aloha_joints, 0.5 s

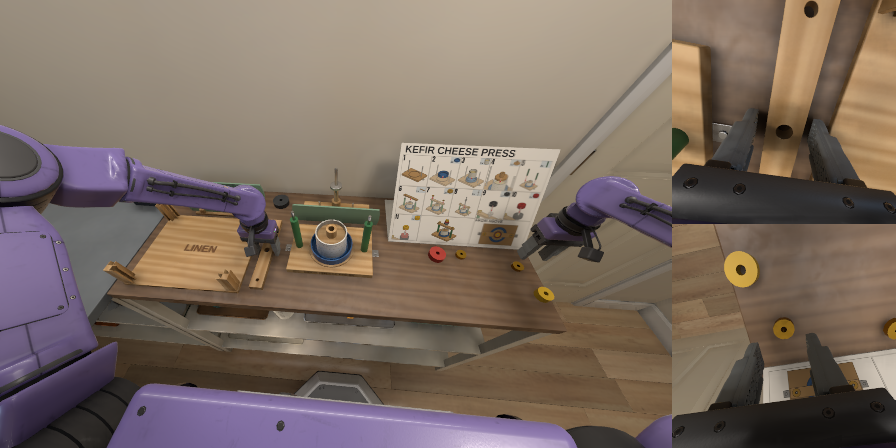R joints 140 69 24 88 -47 -87 32, 488 -504 82, 0 0 -100, -1 100 0, 47. L joints 131 30 21 107 -44 -51 53, 484 248 16, 0 0 -100, 0 100 0, 54. Torso joints 753. Base. Camera 126 6 604, 63 5 -78, 8 -100 0
[2.284, 0.530, 0.369, 1.859, -0.769, -0.891, 0.930, 0.58, 2.443, 1.206, 0.417, 1.533, -0.824, -1.526, 0.554, 0.49, 0.753, 0.000, 0.000, 0.000]

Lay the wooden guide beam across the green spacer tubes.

[2.283, 0.538, 0.371, 1.859, -0.768, -0.888, 0.922, 0.28, 2.442, 1.205, 0.417, 1.532, -0.823, -1.525, 0.553, 0.49, 0.753, 0.000, 0.000, 0.000]
